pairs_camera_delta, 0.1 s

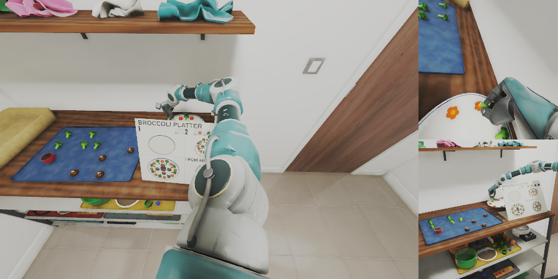R -249 -140 872, 1 65 76, -75 -50 43, 0, tips 16 36 124, 16 55 126, 7 45 63, -10 43 56, -22 41 51. Base. Head -76 48. Camera 641, 0 -67 -75

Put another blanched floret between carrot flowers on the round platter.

position x=+46 y=-8 z=+8 rotation rx=-0.1 ry=+1.0 rz=+1.1 grip=+1 thumb thumb_x=+2 thumb_y=+12 thumb_z=-4 index index_x=+2 index_y=-11 index_z=-4 middle middle_x=+0 middle_y=+0 middle_z=+0 ring ring_x=+0 ring_y=+0 ring_z=+0 little little_x=+0 little_y=+0 little_z=+0 | base forward=+0 left=+0 turn_left=+0.0
